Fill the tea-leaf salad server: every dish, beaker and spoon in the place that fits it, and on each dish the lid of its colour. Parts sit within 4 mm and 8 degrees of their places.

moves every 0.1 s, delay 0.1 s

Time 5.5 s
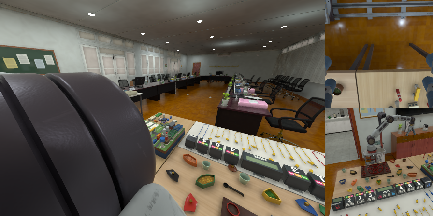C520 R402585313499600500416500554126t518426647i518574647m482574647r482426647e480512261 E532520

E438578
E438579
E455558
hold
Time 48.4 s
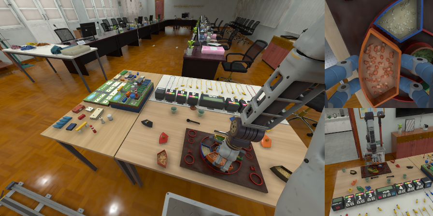C542 R572640309500600500554500584050t518468646i518534646m482534646r482468646e566485292 E515542

R500500499e502499506
hold
hold
hold
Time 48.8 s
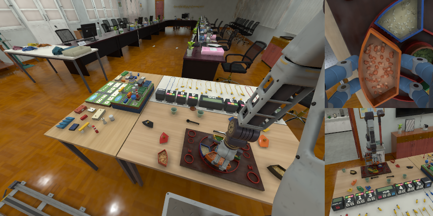C542 R572643311500600500554500584050t518468646i518534646m482534646r482468646e568488295 E515542

hold
hold
R500501499
R499503498500499500500
R499509498
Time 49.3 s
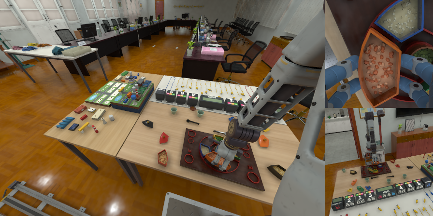C542 R572643311500600500554500584050t518468646i518534646m482534646r482468646e568488295 E515542

R500515499
R500517500
R500515499
R500511500
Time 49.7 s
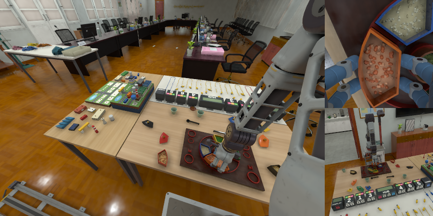C542 R572650310500600500554500584050t518468646i518534646m482534646r482468646e570494302 E515542

R500508500
R500505500
hold
hold
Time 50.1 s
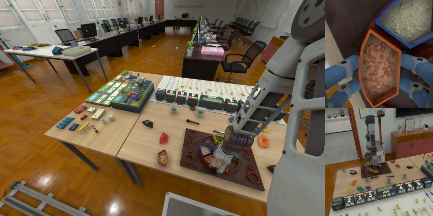C542 R572653310500600500554500584050t518468646i518534646m482534646r482468646e571496305 E515542

hold
Rt500506499i500491499m500492499r500508499
R500501500t500499500i500499500m500499500r500501500
Ri500501500m500501500r500499500
hold
Rt500499500i500501500m500501500r500499500
R500499500i500501500m500501500
R500494500t500495500i500505500m500505500r500495500
R499488500t500494500i500506500m500506500r500494500
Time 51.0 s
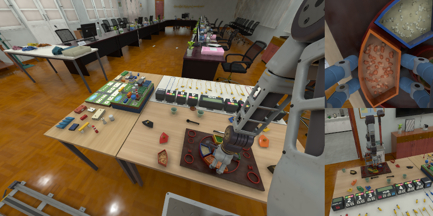C542 R572652310500600500554500584055t518465647i518537646m482536646r482465646e571496305 E515542

R497483500500497500500i500505500m500505500
R493482501500494500500i500501500m500501500
R483488502500486500500
R472495504500476500500
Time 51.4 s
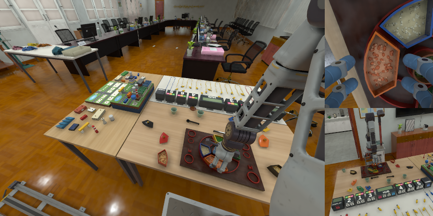C542 R570646310500600500548500588065t518460647i518541646m482541646r482460646e567490299 E515542

R462499505500467500500
R455500505500461500500
R451501505500459500500
R451501505500458501500
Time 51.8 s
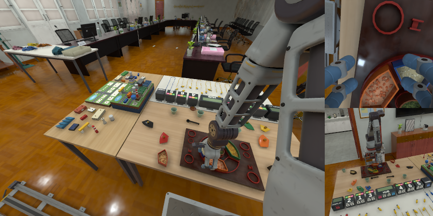C542 R553645313501600500498500600065t518460647i518541646m482540646r482460646e554489300 E515542

R451501506500458501500
R451502506500458501500
R451501505500458501500
R451501505500459501500
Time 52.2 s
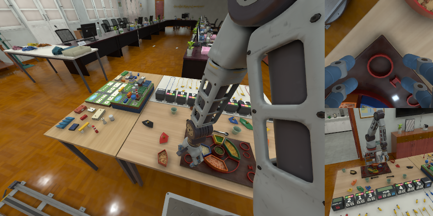C542 R529645316500600500433500574065t518460647i518541646m482540646r482460646e532490299 E515542

R451500506500459501500
R452501506500459500500
R455503506500461500500
R460507505499466501500
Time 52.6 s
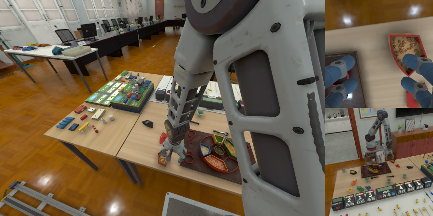C542 R510645318501600500405501530065t518460647i518541646m482540646r482460646e521491297 E515542

R472510503499476501500
R483510502500485501500
R492506501500493500500
R497502501
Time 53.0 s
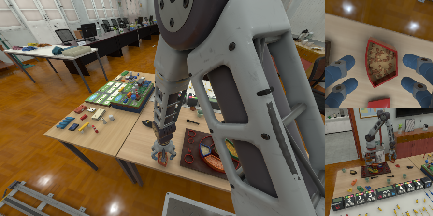C542 R499649319500600499400500497065t518460647i518541646m482540646r482460646e511496298 E515542

hold
hold
R500507501501498500500
R498514502501497500500
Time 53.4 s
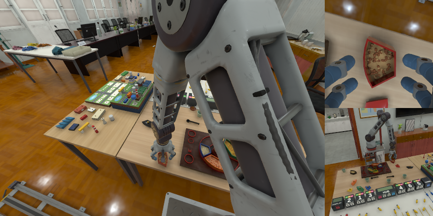C542 R499650320500600500400500497065t518460647i518541646m482540646r482460646e511496298 E515542

R498517502500498500500
R500516501
R500512500
R500507500
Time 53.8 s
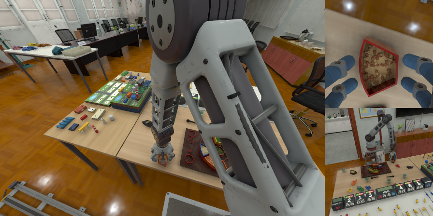C542 R498657320501600500400501494065t518460647i518541646m482540646r482460646e509501302 E515542

R500503500
hold
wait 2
Rt500504500i500496500m500496500r500504500
R500501499t500507500i500493500m500493500r500507500
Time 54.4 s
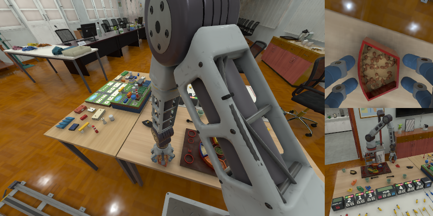C542 R498658320500600500400500494064t518460647i518540646m482540646r482460646e508503304 E515542

Rt500505500i500490500m500495500r500505500
Rt500505500i500495500m500495500r500505500
Rt500505500i500499500m500495500r500505500
R501499500t500501500i500501500r500500501
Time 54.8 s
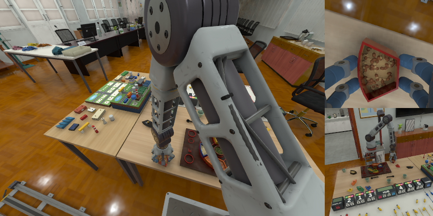C542 R498658320500600500400500494053t518466647i518535647m482535646r482465647e508503304 E515542

R504494500500501500500t500503499i500494499r500504499
R510486499500503501500t500507499i500486498m500489498r500511498
R524473498500508501500t500512497i500480496m500483496r500518496
R538465496500513500500t500512497m500483496
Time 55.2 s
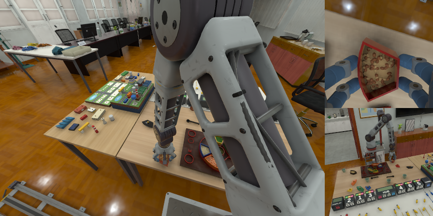C542 R502654320500600500400500498051t518466647i518533646m482534647r482466647e510500302 E515542

R551466495500517499500i500483496r500517496
R559474494500519499500
R563486494500520500500
R563495494500521500500
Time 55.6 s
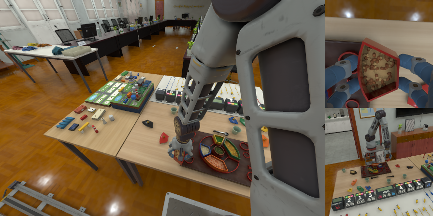C542 R524641317500600501403500523050t518467646i518533646m482533646r482467646e528488295 E515542

R564499494499521500500
R564500493499521499500
R564501494500521499500
R563500494500521499500
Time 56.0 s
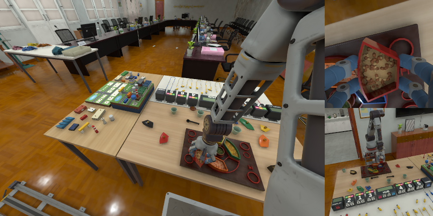C542 R556641314500600500417500556050t518467646i518533646m482533646r482467646e554485295 E515542

R564500494500521500500
R563500495500521500500
R559501495500519499500
R552503495500517499500
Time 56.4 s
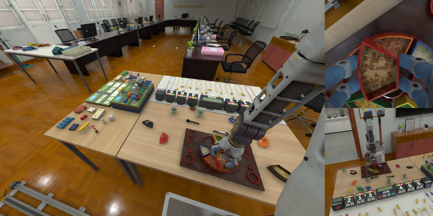C542 R579640312499600500435499576050t518467646i518533646m482533646r482467646e569486292 E515542

R538506497500512499500
R524508498500507499500
R511506499500503499500
hold
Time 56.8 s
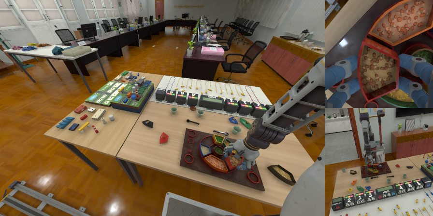C542 R594643310500600500448500585050t518467646i518533646m482533646r482467646e581488290 E515542

R500500501
hold
hold
R500501500
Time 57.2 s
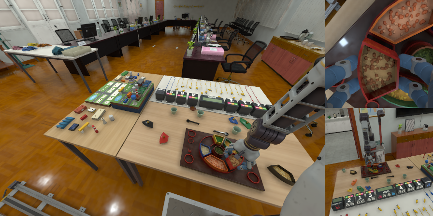C542 R594643310500600500448500585050t518467646i518533646m482533646r482467646e582489290 E515542

R499503500
R499509500
R500515500
R500517500
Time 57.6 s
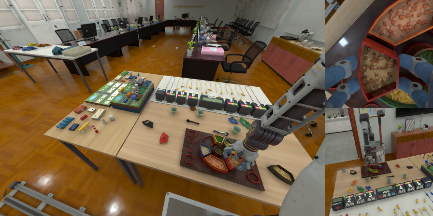C542 R594646310500600500448500585050t518467646i518533646m482533646r482467646e583490292 E515542

R500514499500501500500
R500511500
R500509500
R500505500
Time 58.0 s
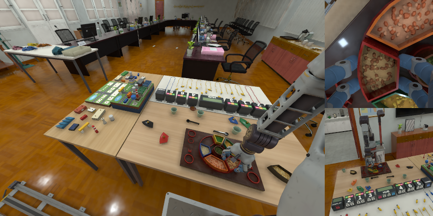C542 R594652310500600500449500586050t518467646i518533646m482533646r482467646e587496298 E515542

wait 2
R500500500t500509499i500487498m500488498r500513498
R500501500t500503499i500495499m500496499r500504499
Rt500499500i500501500m500501500r500499500
hold
Rt500499500m500501500r500499500
R500499500t500499500i500501500
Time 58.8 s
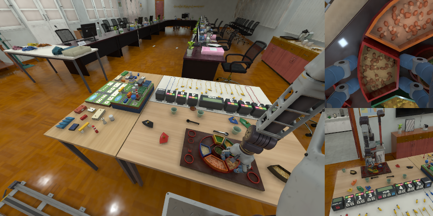C542 R594653310500600500449500586054t518465646i518535646m482535646r482465646e587497298 E515542

R500494500t500497500i500503500m500503500r500497500
R500487500t500494500i500506500m500505500r500494500
R502483500500501500500t500495500r500495500
R506482499500503500500t500497500
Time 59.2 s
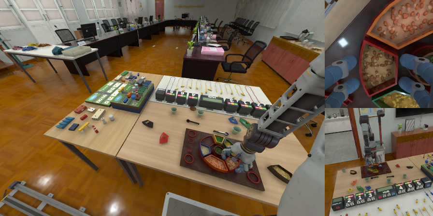C542 R594649310500600500449500586061t518461646i518538646m482538646r482461646e586494296 E515542

R518489497500511500500i500501500r500499500
R531496495500520500500
R547500493499530500500
R558500490500537500500
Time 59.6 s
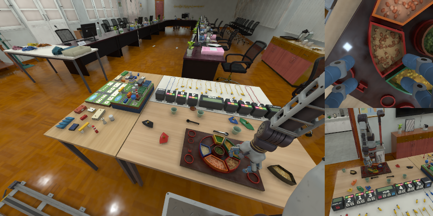C542 R604645308500600500469500595065t518459646i518540646m482540646r482460646e588491290 E515542

R564501489500541500500
R564500489500541500500
R564500490499541500500
R564501489499541499500
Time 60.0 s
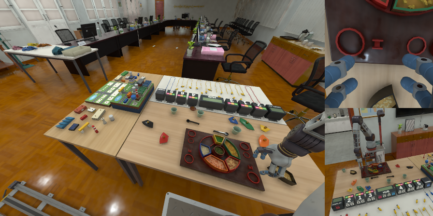C542 R631645303499600500528500596065t518459646i518540646m482540646r482460646e603494282 E515542

R560504490500538499500
R553506491500534499500
R539509494500525499500
R524511496500515499500
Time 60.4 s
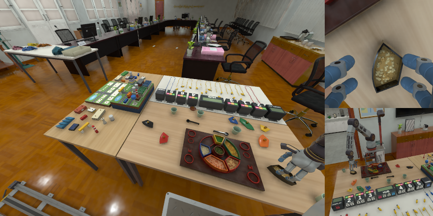C542 R656647299500600500574500567065t518459646i518540646m482540646r482460646e615501276 E515542

R510507498500507499500
hold
hold
hold
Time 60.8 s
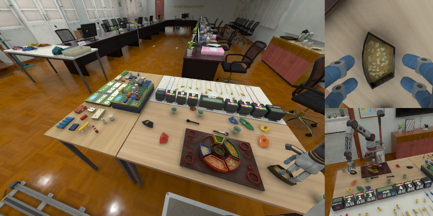C542 R660649298500600500580500560065t518459646i518540646m482540646r482460646e619505275 E515542

R500500500
hold
R500504500
R500510501
R500515501
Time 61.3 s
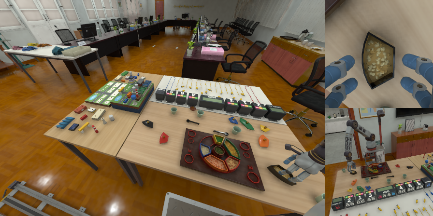C542 R660650298500600500580500560065t518459646i518540646m482540646r482460646e620505275 E515542

R499517500
R500514500
R500509500
R500505500
